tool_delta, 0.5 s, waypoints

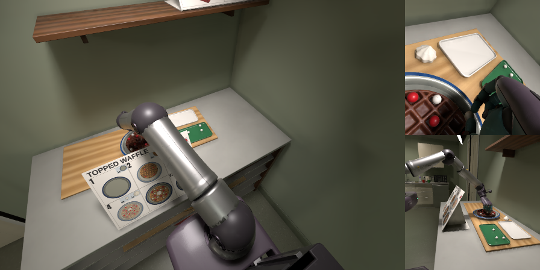R -277 741 624, 0 100 0, 72 0 69, 3, tips 18 33 107, 18 58 109, 7 44 66, -10 42 59, -21 40 54. Base. Camera 807, 0 76 65, 100 0 0

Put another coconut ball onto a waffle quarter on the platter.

R514465526500500505498t500503498i501495498m500500500r500499501l500500500 B500500500
